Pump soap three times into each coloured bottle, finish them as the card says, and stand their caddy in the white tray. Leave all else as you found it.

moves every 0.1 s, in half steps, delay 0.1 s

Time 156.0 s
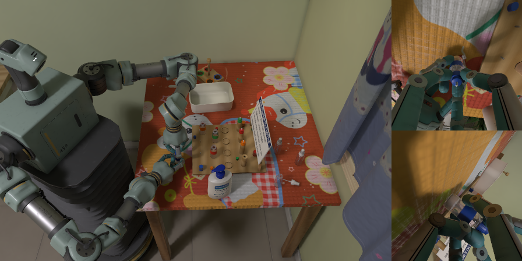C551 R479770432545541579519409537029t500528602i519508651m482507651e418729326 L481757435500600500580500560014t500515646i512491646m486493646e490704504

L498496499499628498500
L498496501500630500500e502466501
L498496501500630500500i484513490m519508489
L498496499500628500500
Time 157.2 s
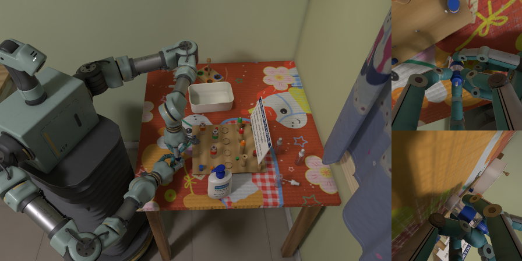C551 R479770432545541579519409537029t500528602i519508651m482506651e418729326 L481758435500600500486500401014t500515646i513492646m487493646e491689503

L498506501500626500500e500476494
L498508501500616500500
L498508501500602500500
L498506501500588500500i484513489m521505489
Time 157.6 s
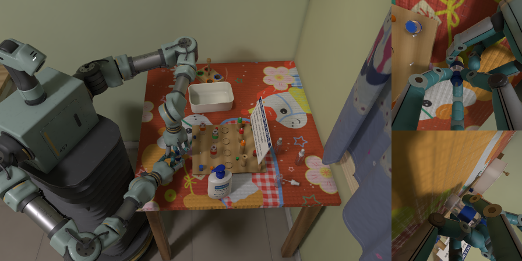C551 R479770432546541579519409537029t500528602i519508651m482506651e418729327 L481758434500600500430500428014t500515646i513492646m486495646e491686503

L498506501500580500500i486514490m522503489
L497506503501574502500
L499506502501568502500i488516491m524501489
L499506502502552499500
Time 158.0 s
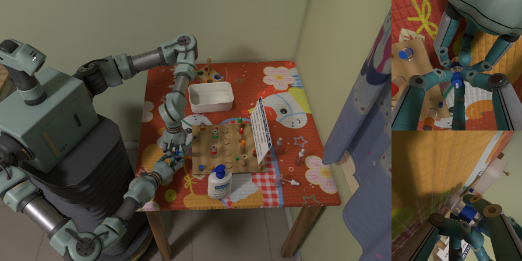C551 R480770432546541579519409537029t500528602i520509652m483506650e418729327 L481758434500600499405500470014t500515646i510491645m484497646e490683502

L498506501502538499500
L498506501500526500500i489517491m525499489
L498506501500522500500
L498506501500520500500i490518490
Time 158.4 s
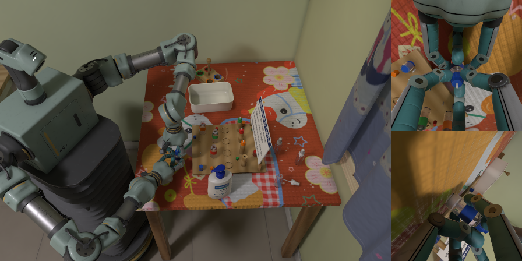C551 R480770432546541579519409537029t500528602i521510652m484505650e418729327 L481758434500600500400500497014t500515645i510491646m484497646e490682502

R498498501500500500500 L498498499500494500500i490519490m526498488
L498498499500488500500
hold
hold
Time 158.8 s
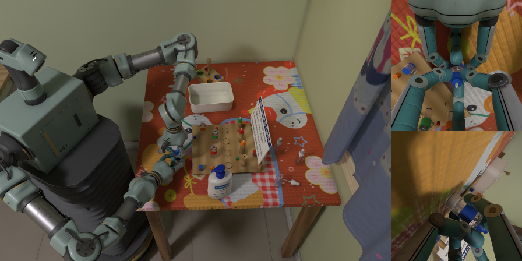C551 R480770432546541578519409537029t500528602i521510653m484503649e418730327 L481758434500600500400500497014t500515645i512491646m485495646e490682502

hold
hold
R496500499
hold
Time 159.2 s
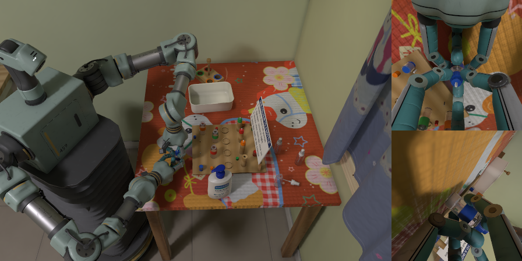C551 R480770432547541578518409537028t500528602i521510653m485503649e418730327 L481758434500600500400500496014t500515645i512492646m486495646e490682502

hold
hold
L498498501t499488494i486515490m522503489
L497496503t500495498i494507497m509502497
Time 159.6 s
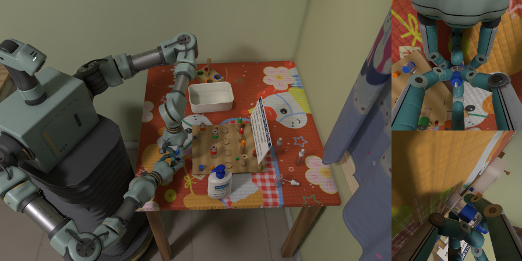C551 R480770432547541578518409537029t500528602i521510653m485503649e418730327 L481758434500600500400500496014t500515645i512492646m486495646e490682502

Lt500501500i501500500m500499500
L496494501t500502500i502500500m499499500
L498480499t500503500i503500500m499497500
L498462501
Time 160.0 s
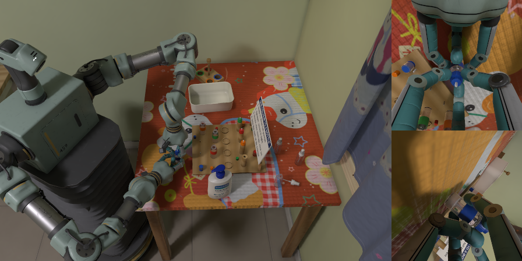C551 R480770432546541579518409537028t500528602i521509652m484503649e418730327 L481758435500600500400500496018t500517646i514490647m484495646e490682502

L502448508500494500500
L508448520500484500500i501500500m499499500
L525468549500466500500i502500500m499498500
L543496579502450499500t500501501
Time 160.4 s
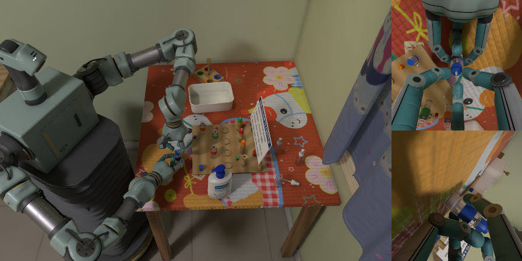C551 R480770432546541579518409537029t500528602i521508652m484504650e418729327 L481751436500600500400500493020t500518646i515490647m483493647e489678504

L556522602502444499500m500498500
L561538611502444499500
L557548606500444500500t500501500m500499500
L549552594500446500500
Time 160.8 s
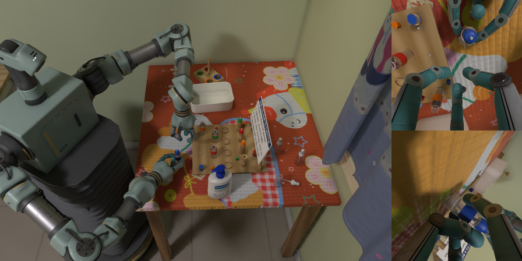C551 R480770432546541579518409537028t500528602i521508652m484504650e418729327 L491754453500600500408500460023t500519647i517490647m483491647e480684524

L535546567502456499500
L520538540502470499500
L507522517
L502510506
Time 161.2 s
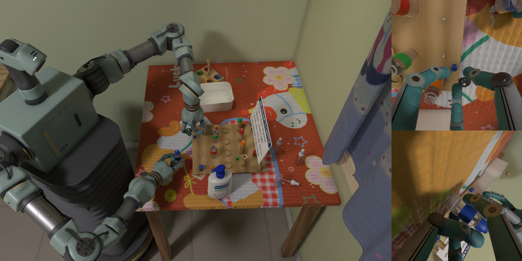C551 R480770432546541579518409537028t500528602i521508652m484504650e418729327 L497762464499600500421499439023t500520647i517490647m483490647e476688530

hold
hold
hold
hold
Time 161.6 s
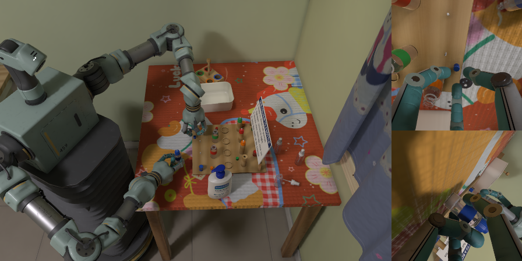C551 R480770432546541579518409537028t500528602i521508652m484504650e418729327 L498763465500600500422500438023t500520647i517490647m483490647e476688530

hold
hold
L498516499499498498500
L499532496
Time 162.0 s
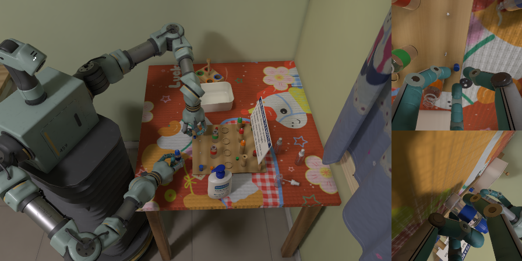C551 R480770432546541579518409537028t500528602i521508652m484504650e418729327 L498763465500600500422500438023t500520647i517490647m483490647e476689530

L499542496
L499536498
L498524501
hold
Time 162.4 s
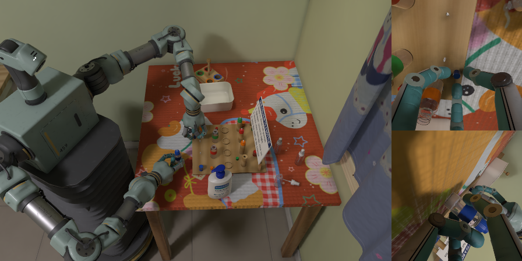C551 R480770432546541579518409537029t500528602i521508652m484504650e418729327 L498770464500600500422500437023t500520647i517490647m483490647e477691529

hold
hold
hold
L498498499m500499500
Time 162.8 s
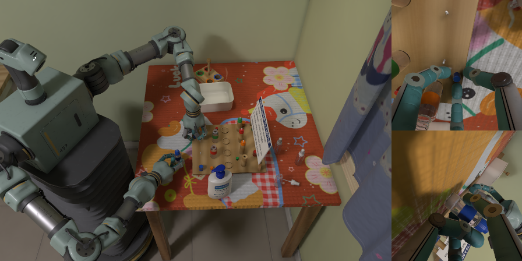C551 R480770432546541579518409537028t500528602i521508652m484504650e418729327 L498771465500600500422500437023t500520647i517490647m483491647e477691529

Li501499500
hold
hold
Lt500495500i496502500m504502500
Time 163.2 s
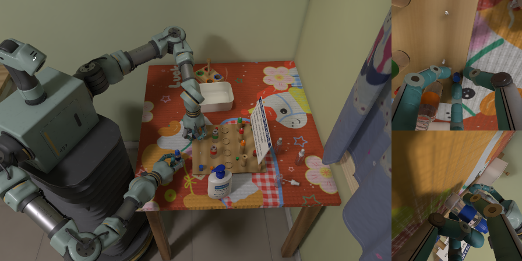C551 R480770432546541579518409537029t500528602i521508652m484504650e418729327 L498771465500600500422500437024t500520647i517490646m483490646e477691529

hold
Lt500495500
Lt500495500i496503500m505503500
Lt500495500i496503500m505503500
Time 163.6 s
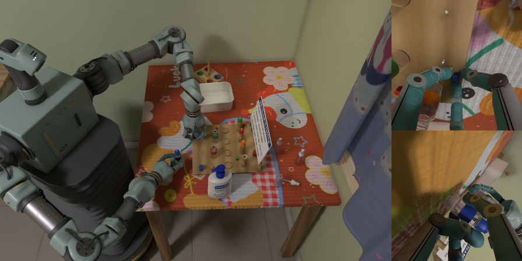C551 R480770432546541579518409537028t500528602i521508652m484504650e418729327 L498770465500600500422500437017t500515647i514492647m485491647e477691529

Lt500495500i496503500
Lt500495500i495502500m506503499
Li497501500m506504499
Lt500497498i496502498m506503497
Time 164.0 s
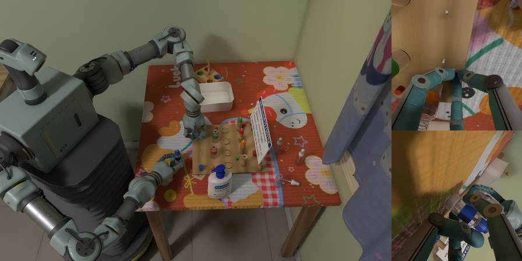C551 R480770432546541579518409537028t500528602i521508652m484504650e418729327 L498770465500600500422500437009t500510647i511494647m487492648e477691529

Lt500495496i492505494m510506494
Lt500492495i488507492m514508492
Lm513507493
Li490506494
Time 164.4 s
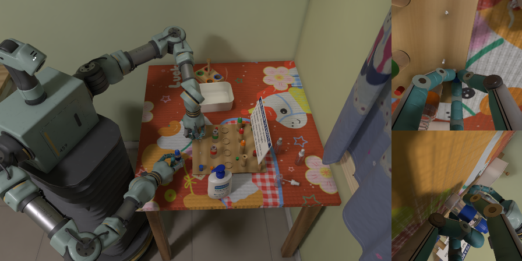C551 R480770432546541579518409537029t500528602i521508652m484504650e418729327 L498770465500600500422500437007t500510646i510495646m488493647e477691529

hold
hold
hold
hold
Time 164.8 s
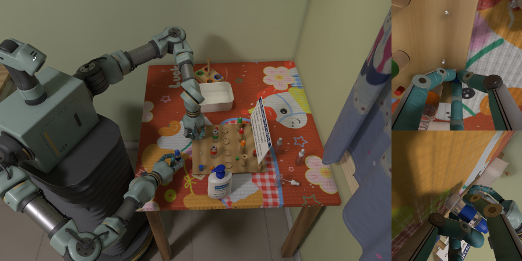C551 R480770432546541579518409537028t500528602i521508652m484504650e418729327 L498770465500600500422500437007t500510646i510495646m488493647e477691529

hold
L498494499
L497476497
L492454488
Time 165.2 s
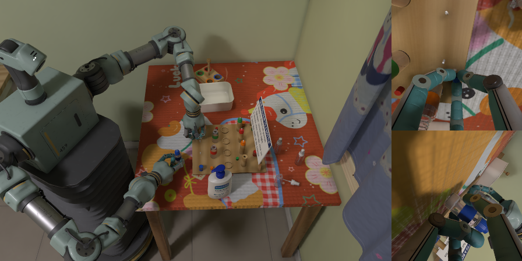C551 R480770432546541579518409537029t500528602i521508652m484504650e418729327 L498770464500600500422500437007t500510646i510495646m488493647e477691529

L479432465e513466479
L462420436i489504495m511507494
L447416409
L436418394
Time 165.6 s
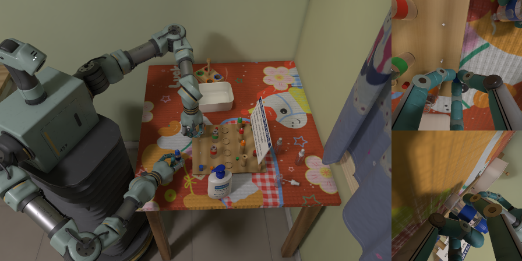C551 R480770432546541579518409537028t500528602i521508652m484504650e418729327 L494760458501600500422500437007t500510646i510495646m488493647e481685523

L433426389
L437438396
L450464419
L467488445
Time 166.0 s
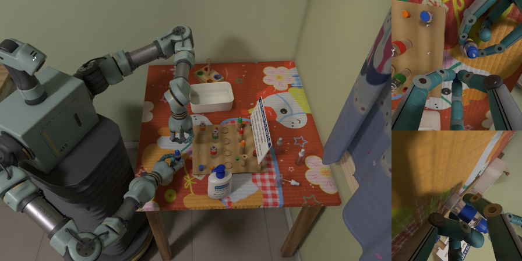C551 R480770432546541579518409537029t500528602i521508652m484504650e418729327 L484748440501600500422501437007t500510646i509495646m488494647e488678507

L481502472
Li490506494
hold
hold
